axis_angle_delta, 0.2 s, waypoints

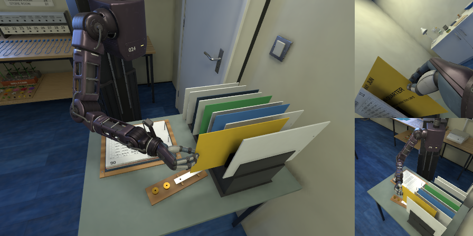R 603 -246 239, 71 71 4, 71 -71 0, 0, tips 12 33 104, 16 45 106, 4 45 104, -11 45 103, -23 41 91. Base. Camera 703 -518 660, -39 61 -70, 81 59 6

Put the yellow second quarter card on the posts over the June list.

position: 0.3 0.4 0.0; rotation: 0.10 -0.63 0.77 2.0; gripper: 0.9; thumb: 0.0 -0.5 0.0; index: 0.0 0.7 -0.1; middle: 0.0 0.6 0.0; ring: 0.0 0.7 0.0; little: -0.1 0.9 0.0
base: 0.0 0.0 0.0
